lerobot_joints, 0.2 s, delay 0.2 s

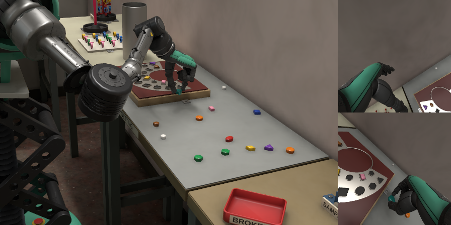R joints 49 53 -50 123 36 -76 50, 498 -155 60, 3 1 -100, 99 13 3, 7, tips 15 30 125, 16 60 126, 7 44 69, -10 41 61, -21 40 55. L joints 103 29 -56 86 60 -103 45, 587 119 371, 0 0 -100, -100 0 0, 96, tips 15 12 123, 21 -106 124, 4 -106 125, -13 -107 122, -28 -104 102. Torso joints 217. Base. Camera -35 -1288 563, 37 83 -42, 92 -39 3
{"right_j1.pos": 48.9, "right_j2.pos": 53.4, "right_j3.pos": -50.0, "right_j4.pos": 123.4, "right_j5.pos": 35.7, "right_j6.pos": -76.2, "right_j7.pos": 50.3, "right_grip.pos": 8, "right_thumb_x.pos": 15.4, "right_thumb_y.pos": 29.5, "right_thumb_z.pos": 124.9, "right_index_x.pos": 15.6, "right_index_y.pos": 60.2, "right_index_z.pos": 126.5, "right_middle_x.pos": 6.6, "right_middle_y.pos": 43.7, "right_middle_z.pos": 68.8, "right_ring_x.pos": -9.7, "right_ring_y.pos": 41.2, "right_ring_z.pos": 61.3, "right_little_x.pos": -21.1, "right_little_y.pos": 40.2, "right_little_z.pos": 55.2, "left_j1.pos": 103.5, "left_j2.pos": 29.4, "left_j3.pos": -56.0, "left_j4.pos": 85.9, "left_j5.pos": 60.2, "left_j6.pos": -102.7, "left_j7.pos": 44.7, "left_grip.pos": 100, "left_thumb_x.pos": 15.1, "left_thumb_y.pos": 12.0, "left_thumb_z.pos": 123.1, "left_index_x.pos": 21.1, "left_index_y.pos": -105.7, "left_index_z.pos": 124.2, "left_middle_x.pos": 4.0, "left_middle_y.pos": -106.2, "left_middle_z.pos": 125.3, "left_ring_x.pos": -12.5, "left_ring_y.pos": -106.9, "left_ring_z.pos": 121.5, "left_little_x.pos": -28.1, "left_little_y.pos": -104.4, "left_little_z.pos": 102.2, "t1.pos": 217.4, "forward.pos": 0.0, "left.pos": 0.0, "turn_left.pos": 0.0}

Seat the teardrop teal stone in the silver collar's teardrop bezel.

{"right_j1.pos": 50.3, "right_j2.pos": 53.8, "right_j3.pos": -50.7, "right_j4.pos": 123.9, "right_j5.pos": 45.1, "right_j6.pos": -69.2, "right_j7.pos": 34.0, "right_grip.pos": 0, "right_thumb_x.pos": 16.1, "right_thumb_y.pos": 35.5, "right_thumb_z.pos": 123.6, "right_index_x.pos": 16.4, "right_index_y.pos": 54.2, "right_index_z.pos": 124.9, "right_middle_x.pos": 6.5, "right_middle_y.pos": 43.6, "right_middle_z.pos": 68.6, "right_ring_x.pos": -9.8, "right_ring_y.pos": 41.4, "right_ring_z.pos": 61.3, "right_little_x.pos": -20.7, "right_little_y.pos": 40.2, "right_little_z.pos": 55.1, "left_j1.pos": 103.5, "left_j2.pos": 29.4, "left_j3.pos": -56.0, "left_j4.pos": 85.9, "left_j5.pos": 60.2, "left_j6.pos": -102.7, "left_j7.pos": 44.7, "left_grip.pos": 100, "left_thumb_x.pos": 15.1, "left_thumb_y.pos": 12.0, "left_thumb_z.pos": 123.1, "left_index_x.pos": 21.1, "left_index_y.pos": -105.7, "left_index_z.pos": 124.2, "left_middle_x.pos": 4.0, "left_middle_y.pos": -106.2, "left_middle_z.pos": 125.3, "left_ring_x.pos": -12.5, "left_ring_y.pos": -106.9, "left_ring_z.pos": 121.5, "left_little_x.pos": -28.1, "left_little_y.pos": -104.4, "left_little_z.pos": 102.2, "t1.pos": 217.4, "forward.pos": 0.0, "left.pos": 0.0, "turn_left.pos": 0.0}
